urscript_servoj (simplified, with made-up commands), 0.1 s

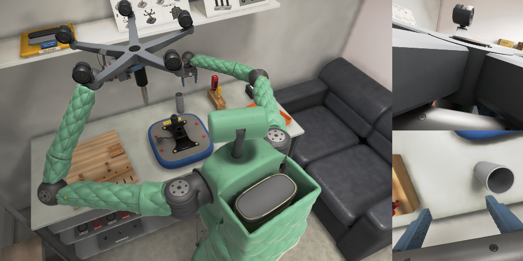R joints 86 38 -88 68 -93 89 -139, 982 -321 1023, 0 0 -100, 18 98 0, 85. L joints 81 54 -32 121 142 -44 -18, 530 145 1632, -4 -100 7, -100 4 0, 49. Torso joints 731. Base. Camera -407 455 2251, 58 -34 -74, -53 -85 -3
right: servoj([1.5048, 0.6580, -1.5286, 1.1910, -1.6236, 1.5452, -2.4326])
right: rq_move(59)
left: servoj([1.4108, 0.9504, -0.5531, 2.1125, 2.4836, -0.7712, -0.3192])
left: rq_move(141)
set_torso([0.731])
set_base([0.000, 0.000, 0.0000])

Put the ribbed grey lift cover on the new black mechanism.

right: servoj([1.4832, 0.5999, -1.5324, 1.1788, -1.6362, 1.5231, -2.3864])
left: servoj([1.4205, 0.9481, -0.5563, 2.1077, 2.4822, -0.7741, -0.3139])
left: rq_move(163)
set_torso([0.732])
set_base([0.000, 0.000, -0.0002])
